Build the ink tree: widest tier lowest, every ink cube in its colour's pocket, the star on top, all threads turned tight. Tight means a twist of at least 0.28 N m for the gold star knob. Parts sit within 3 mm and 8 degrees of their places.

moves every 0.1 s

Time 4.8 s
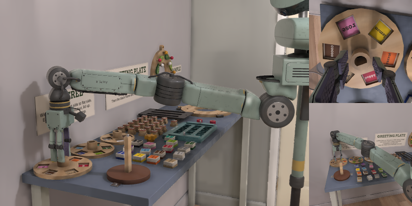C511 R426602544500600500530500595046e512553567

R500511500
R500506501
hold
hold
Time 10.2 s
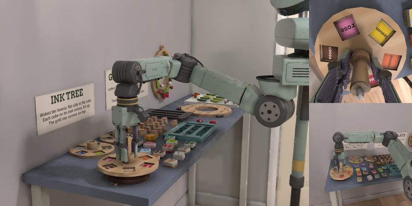C511 R479596528500600500573500569037e526540606

R500512500
R500505500
hold
hold
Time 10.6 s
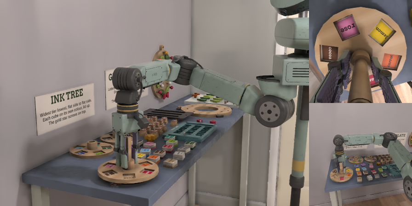C511 R479601528499600500573501569037e525542607

R500501500500500500510
R500501500500500500509
hold
hold
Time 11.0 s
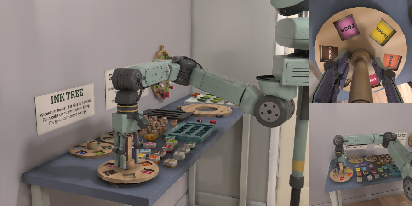C511 R479601528499600500573501569046e525542607

R500493500
R500482500
R500467500
R500454500
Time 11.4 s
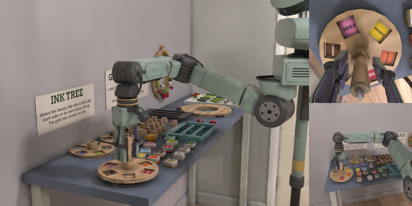C511 R479594528499600500573501569046e526539606

R500450502
R501453505500499500500
R503466517501496500500
R507480535501492500500
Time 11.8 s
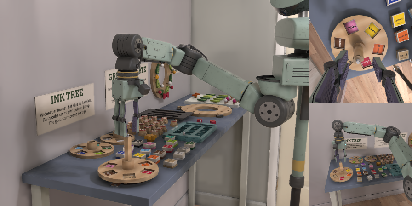C511 R480575531499600500571501570046e529531606

R509495548500490499500
R510508552500489499500e524509540
R509520549500488499500e523514539
R509530545501488500500
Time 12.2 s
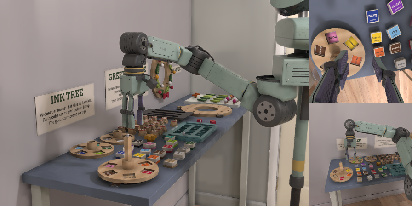C511 R484577552500600499559501581046e539534622

R507538536501489500500
R505541524500490499500
R502536513500493499500
R501525506
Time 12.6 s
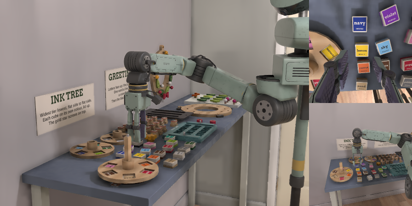C511 R486592563500600499547500588046e544544631

R500515502
hold
hold
hold
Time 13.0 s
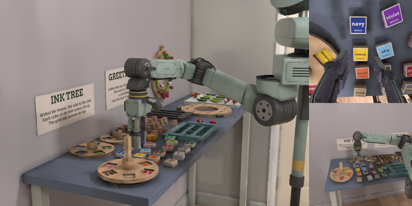C511 R486596563500600500547500588046e544546632

R501507499500500500496
R502514498
R502519498
R501519499
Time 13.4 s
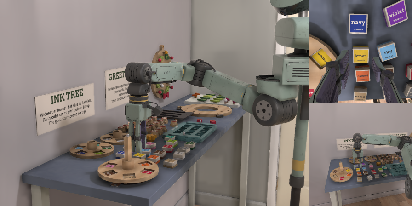C511 R487601563500600500547500588042e544548633

R500517500
R500512500
hold
R500501500
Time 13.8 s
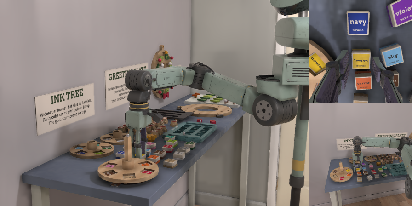C511 R487606563500600500547500588042e543550633

hold
hold
R500500500500500500476
hold
hold
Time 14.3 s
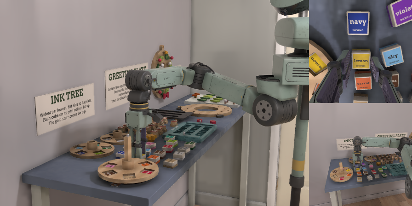C511 R487606563500600500547500588035e543550633

hold
hold
hold
hold
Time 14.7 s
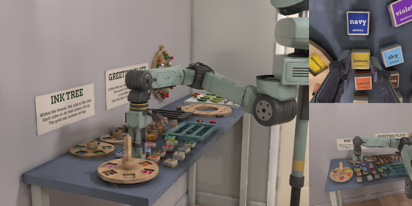C511 R487606563500600500547500588034e543550633

hold
R500494500
R500483500
R499474499500501500500
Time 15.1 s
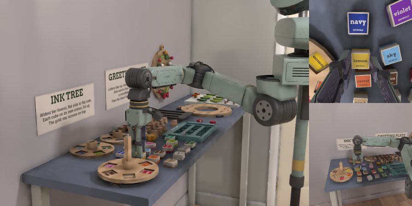C511 R487603563500600500547500588033e544549633

R498472496500503500500
R497477493500507500500
R496485490500513500500
R495492489500517500500
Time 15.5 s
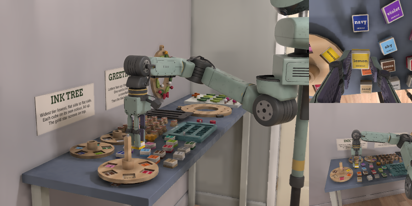C511 R486594560500600500556500583033e542544630

R494495489500519500500
R495496489500520500500
R495497489500520500500
R495497488500519500500
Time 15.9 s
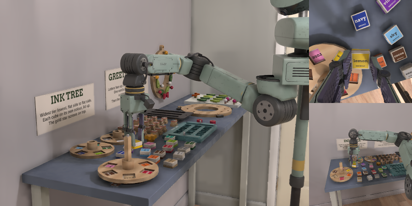C511 R483592556500600500577500564033e540540626

R495498489500519500500
R494498489500519500500
R494499489500519500500
R495499488500519500500
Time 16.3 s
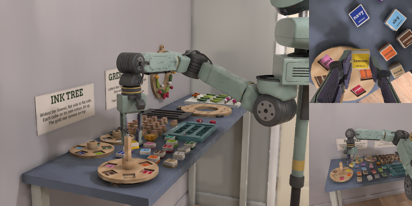C511 R481591551500600500591500541033e537537621

R495499488500519501500e492502491
R494501488500518501500e489510492
R494504488500516500500
R495507489500512500500
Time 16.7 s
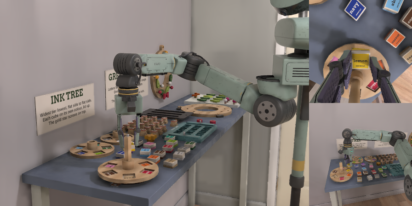C511 R479592546500600500599500515033e533539617

R497511493500506500500
R499511497
hold
R500501500
